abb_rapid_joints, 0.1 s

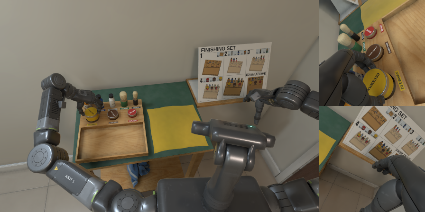R joints 6 126 33 125 105 -64 54, 422 -256 224, 0 0 -100, 100 0 0, 96, tips 15 -12 123, 21 106 124, 4 106 125, -13 107 122, -28 104 102. L joints 90 60 -59 59 110 -95 -71, 548 432 73, -1 0 -100, -28 96 0, 54, tips 15 -11 124, 24 -80 126, 7 -80 125, -11 -43 56, -22 -42 51. Torso joints 167. Base. Camera -89 177 842, 66 -7 -75, -6 -100 5
T_ROB_R: MoveAbsJ [5.8,126.3,32.8,124.7,104.8,-63.5,53.8], vmax, fine, tool0;
T_ROB_R: g_MoveTo 96.0;
T_ROB_R: Set_thumb [15.0,-12.0,123.1];
T_ROB_R: Set_index [21.1,105.6,124.2];
T_ROB_R: Set_middle [4.0,106.3,125.3];
T_ROB_R: Set_ring [-12.5,106.7,121.6];
T_ROB_R: Set_little [-28.1,104.4,102.2];
T_ROB_L: MoveAbsJ [90.2,59.6,-59.4,59.4,110.4,-95.4,-70.8], vmax, fine, tool0;
T_ROB_L: g_MoveTo 54.2;
T_ROB_L: Set_thumb [15.2,-10.8,124.5];
T_ROB_L: Set_index [24.3,-79.8,125.6];
T_ROB_L: Set_middle [6.5,-80.2,125.3];
T_ROB_L: Set_ring [-10.6,-43.3,55.6];
T_ROB_L: Set_little [-22.0,-41.6,50.6];
Set_torso [167.4];
Set_base [0.0,0.0,0.0];

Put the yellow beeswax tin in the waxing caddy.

T_ROB_R: MoveAbsJ [6.1,126.3,32.9,124.6,105.1,-63.8,53.6], vmax, fine, tool0;
T_ROB_L: MoveAbsJ [91.0,60.1,-61.6,59.7,111.7,-94.3,-71.3], vmax, fine, tool0;
T_ROB_L: g_MoveTo 39.3;
T_ROB_L: Set_thumb [15.9,-31.6,121.7];
T_ROB_L: Set_index [23.0,-69.0,124.5];
T_ROB_L: Set_middle [6.4,-69.5,123.2];
T_ROB_L: Set_ring [-10.3,-42.8,55.6];
T_ROB_L: Set_little [-21.4,-41.2,51.5];
Set_torso [166.0];
Set_base [-0.3,0.2,0.0];
